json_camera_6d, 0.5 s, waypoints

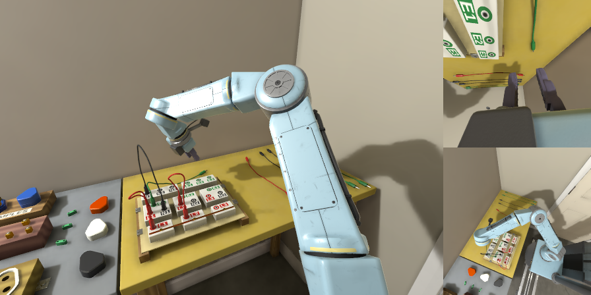R -91 32 698, 36 65 67, -72 -25 64, 30. Camera 426, -4 -91 -41
{"arm": {"position": [-0.091, 0.032, 0.698], "rotation": [-0.589, 0.715, -0.377, -0.721, -0.254, 0.644], "gripper": 0.030}}

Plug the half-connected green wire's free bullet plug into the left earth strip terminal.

{"arm": {"position": [-0.086, 0.064, 0.727], "rotation": [-0.472, 0.856, -0.212, -0.736, -0.250, 0.630], "gripper": 0.030}}
